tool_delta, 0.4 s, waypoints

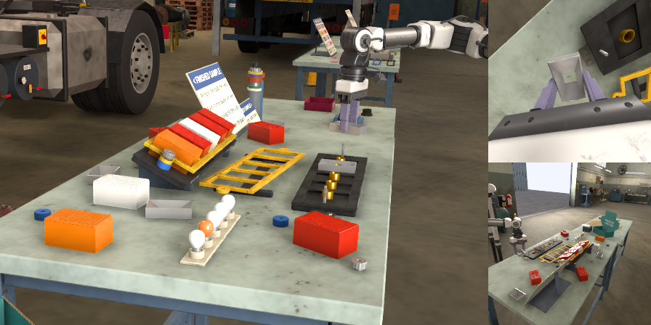R 293 340 1745, -1 100 0, -53 -1 -85, 49. Base. Camera 427, 1 25 97, 100 -4 0

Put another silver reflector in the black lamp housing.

R534608500500500474496
